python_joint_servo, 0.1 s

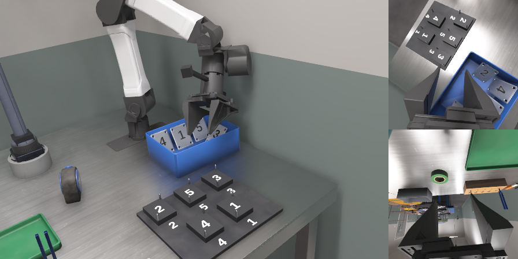R joints -1 -34 135 40 87 -9, 306 -301 123, 64 4 -77, -13 99 -6, 75. L joints -32 -6 126 54 54 76, 336 312 109, 38 -47 -80, -91 -34 -23, 55. Camera 910 -135 476, -71 54 -45, 63 77 -8
right.servo_j([-0.011, -0.598, 2.350, 0.694, 1.524, -0.152])
right.gripper.move(0.075)
left.servo_j([-0.557, -0.102, 2.206, 0.948, 0.934, 1.329])
left.gripper.move(0.055)

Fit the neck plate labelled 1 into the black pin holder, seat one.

left.servo_j([-0.522, -0.082, 2.161, 1.023, 1.002, 1.189])
